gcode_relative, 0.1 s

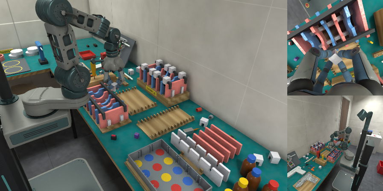R 424 -23 158, 1 0 -100, 95 30 1, 30, tips 0 -25 157, 25 0 157, 0 25 157, -24 0 157. Base. Camera -10 -923 699, 48 70 -53, 83 -56 1

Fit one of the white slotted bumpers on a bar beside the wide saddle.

G91 G1 X-22.3 Y-1.9 Z0.5 A-0.1 B-0.1 C-3.1 S27.4
